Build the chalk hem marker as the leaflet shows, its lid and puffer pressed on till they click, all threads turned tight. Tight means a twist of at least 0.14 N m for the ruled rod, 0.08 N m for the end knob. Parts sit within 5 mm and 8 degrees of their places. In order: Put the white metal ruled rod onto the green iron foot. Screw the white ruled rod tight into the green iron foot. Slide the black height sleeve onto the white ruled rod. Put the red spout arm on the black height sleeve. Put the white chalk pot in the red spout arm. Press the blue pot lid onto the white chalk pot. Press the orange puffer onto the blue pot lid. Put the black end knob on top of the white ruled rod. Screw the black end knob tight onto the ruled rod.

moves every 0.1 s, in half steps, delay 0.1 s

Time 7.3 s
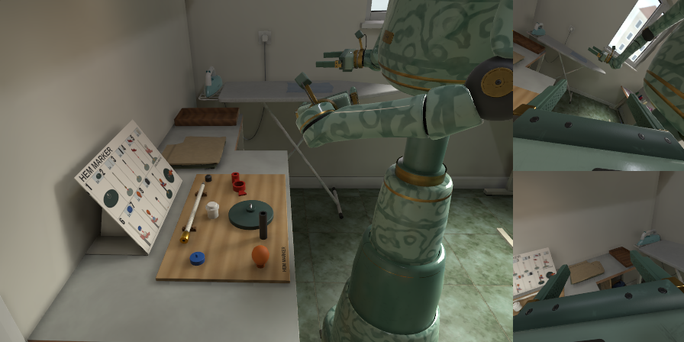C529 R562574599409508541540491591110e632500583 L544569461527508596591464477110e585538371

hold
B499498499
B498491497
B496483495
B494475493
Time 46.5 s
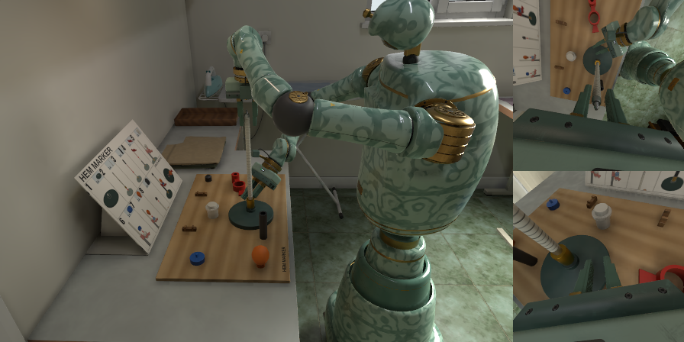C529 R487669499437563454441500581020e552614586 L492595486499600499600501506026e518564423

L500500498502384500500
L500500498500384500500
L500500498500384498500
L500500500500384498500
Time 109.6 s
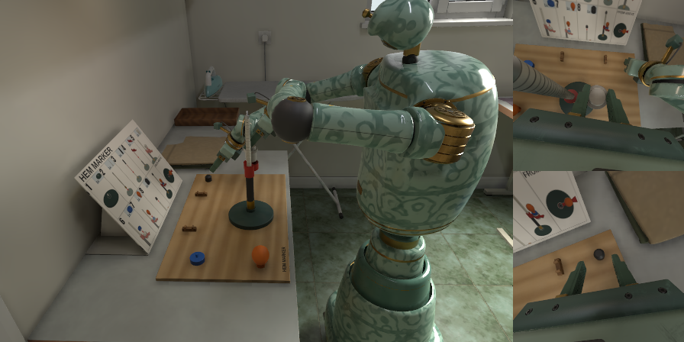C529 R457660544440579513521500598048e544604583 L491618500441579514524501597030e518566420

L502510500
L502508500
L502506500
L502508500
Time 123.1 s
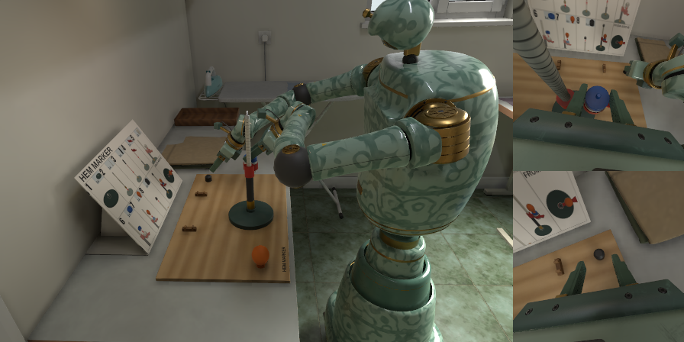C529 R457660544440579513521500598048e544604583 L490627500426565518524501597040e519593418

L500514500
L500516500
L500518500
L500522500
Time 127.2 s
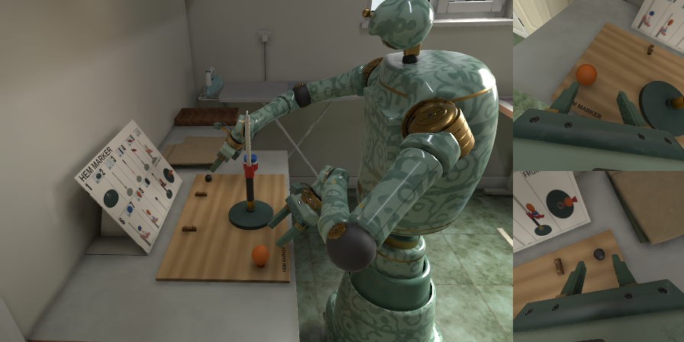C529 R457660544440579513521500598048e544604583 L508658437426565482476499597070e541613376

L492508475498494500500
L493504491
L495502497
L500500498
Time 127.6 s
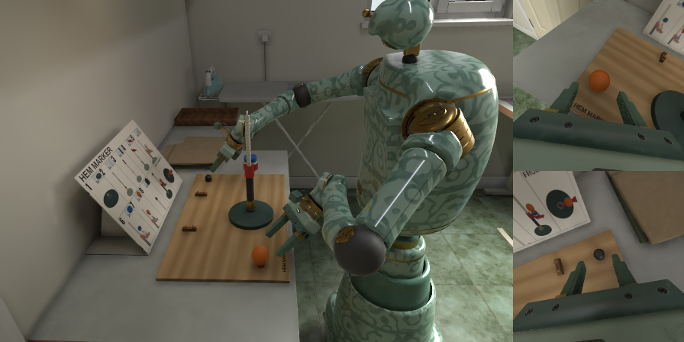C529 R457660544440579513521500598048e544604583 L506659431427565479472500596070e544611371

hold
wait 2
L494504499
L483512497e492490499
L470520492500500502500e490486500
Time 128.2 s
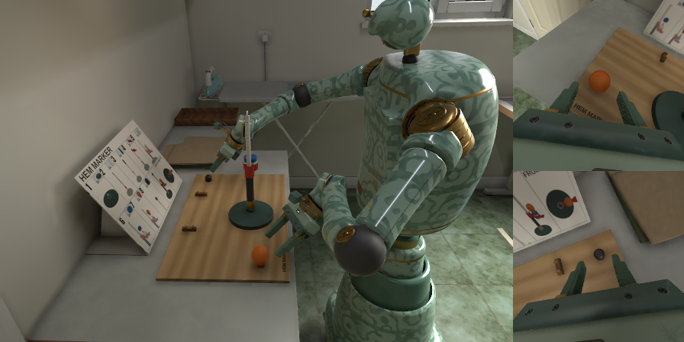C529 R457660544440579513521500598048e544604583 L506660431427565479472500596070e544611371

L462528490
L464530489
L470526490
L479518493
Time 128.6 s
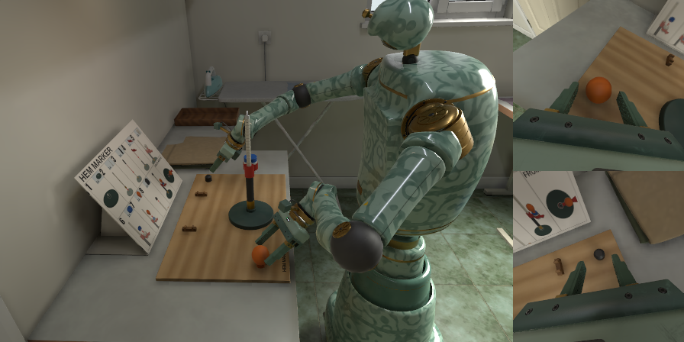C529 R457660544440579513521500598048e544605583 L499665429426564478472500596070e542609371

L485512496
L494506499
L498502500
hold
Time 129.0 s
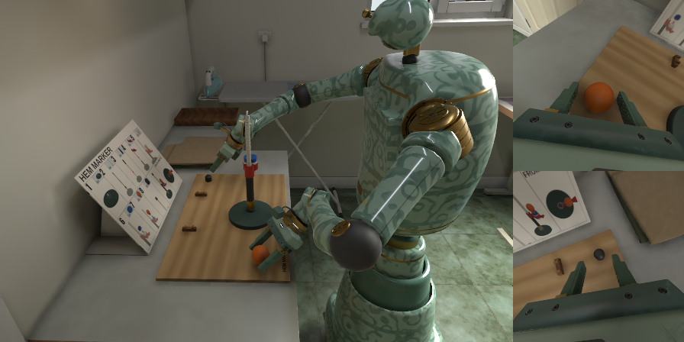C529 R457660544440579513521500598048e544605583 L495668428426564478472500596070e542609372

hold
L502500500500500500460
L502500500500500500460
L500498500500500500460
L500498500500500500490
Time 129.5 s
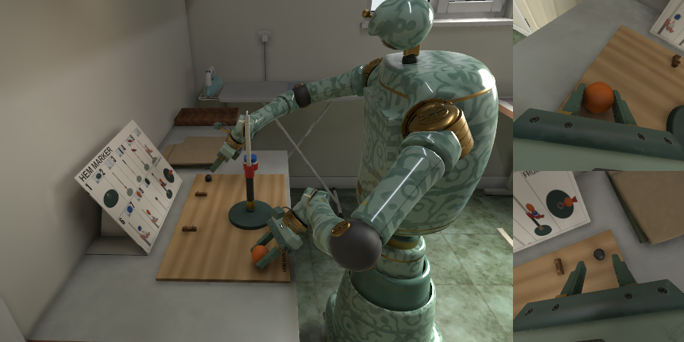C529 R457660544440579513521500598048e544605583 L495669428426564479472500596046e542609372

L500498500500500500490
L502500500500500500490
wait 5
L500486500
L500468502
L500444510500504500500
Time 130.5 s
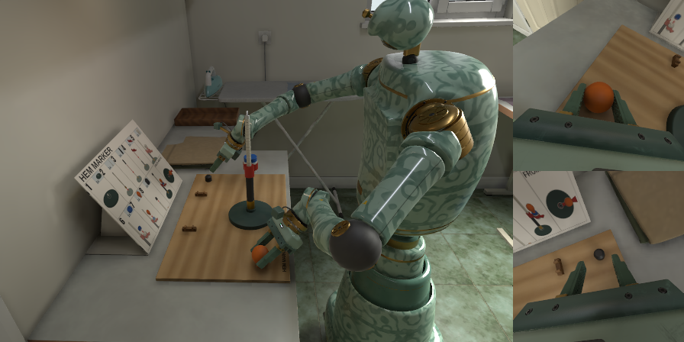C529 R457660544440579513521500598048e544605583 L495668428427564479472500596046e542608371

L501426522500508500500
L503420548500510500500e472476518
L507426572500514500500
L510438590500516500500
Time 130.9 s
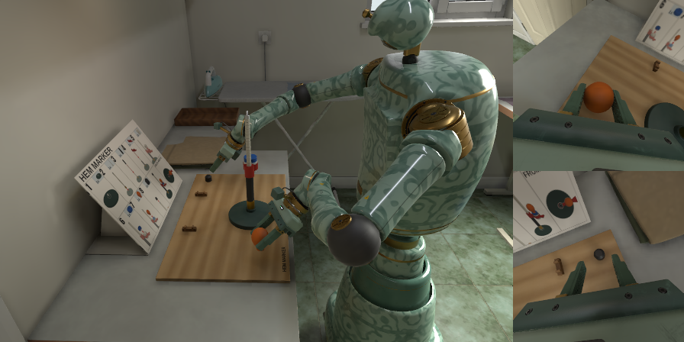C529 R457660544440579513521500598048e544605583 L495654433426565482477500597046e539604372

L515446595500518500500
L517450599500520500500
L521450598500522502500
L523448598500520502500
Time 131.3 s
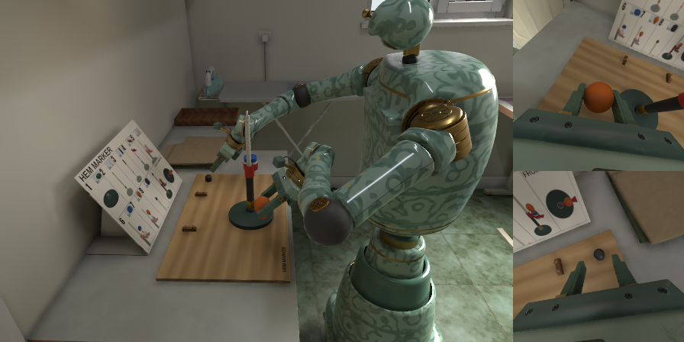C529 R457660544440579513521500598048e544605583 L498642453424565492489500599046e531604385

L523446594500520500500
L520442592500520500500
L520438590500520500500
L515436587500516500500
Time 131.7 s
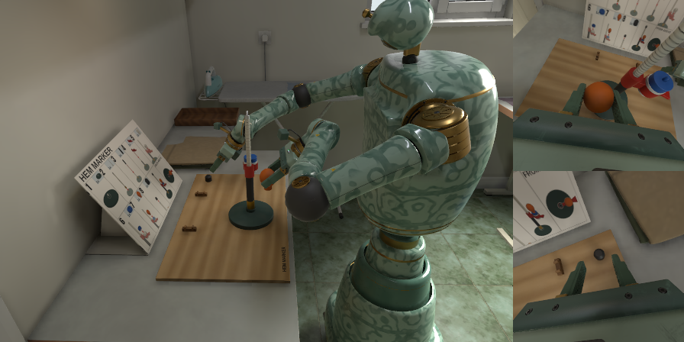C529 R457660544440579513521500598048e544605583 L502630473423564503504500600046e523601402

L509432586502516500500e477430574
L496428582502516500500e483430563
L481430574500514500500e492456552
L461444559500512500500
